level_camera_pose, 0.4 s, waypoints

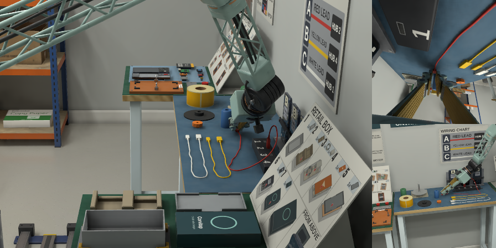R 188 705 1910, -13 59 79, -98 2 -17, 11. Camera 738, 1 35 94, 100 -2 0
R547676727487559579402502483011

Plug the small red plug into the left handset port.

R550659722485580557416520450000
